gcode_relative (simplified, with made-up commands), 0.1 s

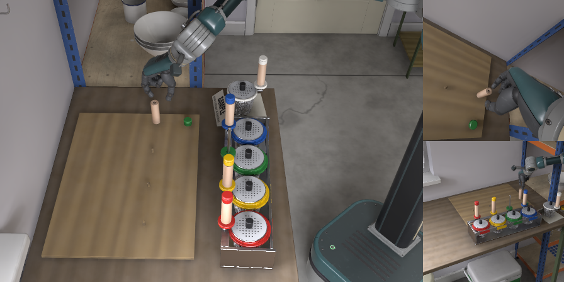R 574 -512 119, 0 1 -100, 55 -83 -1, 21, tips 15 22 125, 15 71 125, 6 43 74, -10 40 66, -21 39 60. Base. Camera 1140 371 1047, -44 -52 -73, -77 64 1

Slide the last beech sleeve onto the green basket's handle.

G91 G1 X0.3 Y-4.0 Z-2.0 A0.1 B0.0 C-1.8 S20.4
